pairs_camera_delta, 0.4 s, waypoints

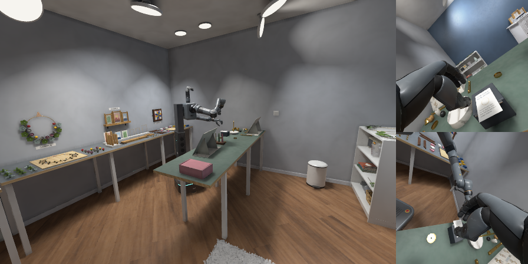R 326 -274 2526, 6 98 21, -31 -19 93, 25, tips 16 26 124, 25 67 124, 6 68 125, -14 68 121. L 379 -126 2790, 54 83 -10, -70 51 50, 36, tips 17 -21 124, 26 -73 125, 6 -74 125, -15 -73 121. Base. Camera 649, -4 -98 -20

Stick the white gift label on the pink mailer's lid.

R: position x=+0 y=+0 z=+0 rotation rx=+0.1 ry=+0.1 rz=+0.1 grip=-1 thumb thumb_x=+0 thumb_y=+0 thumb_z=+0 index index_x=+0 index_y=+0 index_z=+0 middle middle_x=+0 middle_y=+0 middle_z=+0 ring ring_x=+0 ring_y=+0 ring_z=+0 | L: position x=-3 y=+67 z=+4 rotation rx=+0.0 ry=-0.5 rz=-0.3 grip=+1 thumb thumb_x=+0 thumb_y=+0 thumb_z=+0 index index_x=+0 index_y=+0 index_z=+0 ring ring_x=+0 ring_y=+0 ring_z=+0
